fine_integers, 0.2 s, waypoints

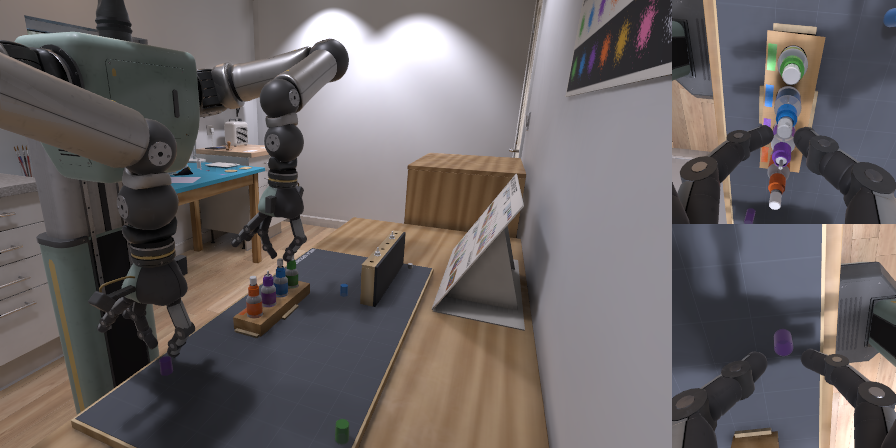R 362 -247 74, -5 1 -100, -100 1 5, 26, tips 0 -23 145, 23 102 129, 0 21 147, -23 102 129. L 418 30 140, -6 -1 -100, 100 0 -6, 15, tips 0 17 145, 23 -98 133, 0 -16 147, -23 -99 133. Base. Camera 815 -634 440, -36 89 -29, 92 38 2
36201,-24744,7380,21899,-22096,-688,2643,0,-2273,14484,2303,10228,12904,0,2140,14669,-2303,10198,12933,41764,2994,14030,-21963,-21960,770,1541,0,1707,14528,2303,-9815,13283,0,-1604,14691,-2303,-9892,13250,0,0,0

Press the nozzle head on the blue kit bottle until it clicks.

36194,-24764,7376,21899,-22095,-684,2659,0,-2203,14521,2303,10235,12896,0,2151,14663,-2303,10182,12933,41794,2998,14769,-21723,-21727,1126,511,0,1107,14528,2303,-10292,12873,0,-1004,14691,-2303,-10294,12900,-1,-8,-1
